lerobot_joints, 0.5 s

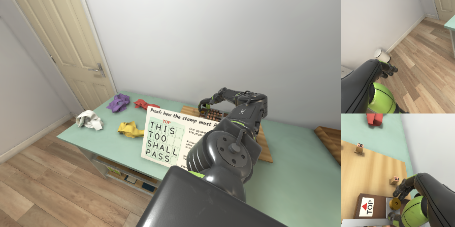R joints 107 107 -133 46 141 -46 -64, 182 -795 56, 0 1 -100, 95 -31 -1, 32, tips 15 23 124, 24 70 126, 6 70 125, -10 40 66, -21 40 59. L joints 90 52 -56 100 69 -97 40, 525 267 374, 0 0 -100, -100 0 0, 96, tips 15 12 123, 21 -106 124, 4 -106 125, -13 -107 122, -28 -104 102. Torso joints 457. Base. Head -60 40. Camera 63 -76 616, 38 -66 -65, -87 -50 0
{"right_j1.pos": 107.2, "right_j2.pos": 107.2, "right_j3.pos": -132.7, "right_j4.pos": 46.2, "right_j5.pos": 141.0, "right_j6.pos": -45.7, "right_j7.pos": -64.4, "right_grip.pos": 33, "right_thumb_x.pos": 14.7, "right_thumb_y.pos": 23.4, "right_thumb_z.pos": 124.2, "right_index_x.pos": 23.5, "right_index_y.pos": 70.2, "right_index_z.pos": 125.6, "right_middle_x.pos": 6.0, "right_middle_y.pos": 70.2, "right_middle_z.pos": 125.5, "right_ring_x.pos": -9.8, "right_ring_y.pos": 40.1, "right_ring_z.pos": 65.9, "right_little_x.pos": -21.5, "right_little_y.pos": 39.5, "right_little_z.pos": 59.1, "left_j1.pos": 89.9, "left_j2.pos": 51.9, "left_j3.pos": -56.0, "left_j4.pos": 100.2, "left_j5.pos": 69.1, "left_j6.pos": -96.7, "left_j7.pos": 40.3, "left_grip.pos": 100, "left_thumb_x.pos": 15.1, "left_thumb_y.pos": 12.0, "left_thumb_z.pos": 123.1, "left_index_x.pos": 21.1, "left_index_y.pos": -105.7, "left_index_z.pos": 124.2, "left_middle_x.pos": 4.0, "left_middle_y.pos": -106.2, "left_middle_z.pos": 125.3, "left_ring_x.pos": -12.5, "left_ring_y.pos": -106.9, "left_ring_z.pos": 121.5, "left_little_x.pos": -28.1, "left_little_y.pos": -104.4, "left_little_z.pos": 102.2, "t1.pos": 457.4, "forward.pos": 0.0, "left.pos": 0.0, "turn_left.pos": 0.0, "pan.pos": -60.3, "tilt.pos": 40.2}

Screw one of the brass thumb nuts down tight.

{"right_j1.pos": 103.1, "right_j2.pos": 107.5, "right_j3.pos": -130.1, "right_j4.pos": 49.4, "right_j5.pos": 139.1, "right_j6.pos": -41.7, "right_j7.pos": -58.3, "right_grip.pos": 20, "right_thumb_x.pos": 14.7, "right_thumb_y.pos": 28.4, "right_thumb_z.pos": 124.2, "right_index_x.pos": 23.6, "right_index_y.pos": 61.9, "right_index_z.pos": 125.7, "right_middle_x.pos": 5.9, "right_middle_y.pos": 63.1, "right_middle_z.pos": 125.5, "right_ring_x.pos": -9.8, "right_ring_y.pos": 40.0, "right_ring_z.pos": 65.9, "right_little_x.pos": -21.2, "right_little_y.pos": 39.5, "right_little_z.pos": 58.9, "left_j1.pos": 89.9, "left_j2.pos": 51.9, "left_j3.pos": -56.0, "left_j4.pos": 100.2, "left_j5.pos": 69.1, "left_j6.pos": -96.7, "left_j7.pos": 40.3, "left_grip.pos": 100, "left_thumb_x.pos": 15.1, "left_thumb_y.pos": 12.0, "left_thumb_z.pos": 123.1, "left_index_x.pos": 21.1, "left_index_y.pos": -105.7, "left_index_z.pos": 124.2, "left_middle_x.pos": 4.0, "left_middle_y.pos": -106.2, "left_middle_z.pos": 125.3, "left_ring_x.pos": -12.5, "left_ring_y.pos": -106.9, "left_ring_z.pos": 121.5, "left_little_x.pos": -28.1, "left_little_y.pos": -104.4, "left_little_z.pos": 102.2, "t1.pos": 457.4, "forward.pos": 0.0, "left.pos": 0.0, "turn_left.pos": 0.0, "pan.pos": -60.1, "tilt.pos": 40.1}
